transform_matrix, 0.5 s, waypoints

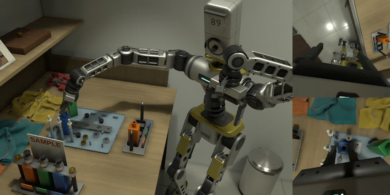R 626 -494 165, 40 -24 -88, -51 -86 0, 34. L 370 236 443, 0 0 -100, 0 -100 0, 110. Base. Camera 1058 590 977, -57 -61 -55, -74 67 4
right matrix: 0.759 -0.511 0.402 0.626 -0.451 -0.859 -0.241 -0.494 0.469 0.002 -0.883 0.165; gripper: 0.034
left matrix: 1.000 0.000 0.001 0.370 0.000 -1.000 -0.001 0.236 0.001 0.001 -1.000 0.443; gripper: 0.110
base: 0.000 0.000 0.000

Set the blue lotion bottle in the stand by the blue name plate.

right matrix: 0.734 -0.556 0.390 0.623 -0.493 -0.831 -0.259 -0.499 0.468 -0.002 -0.884 0.133
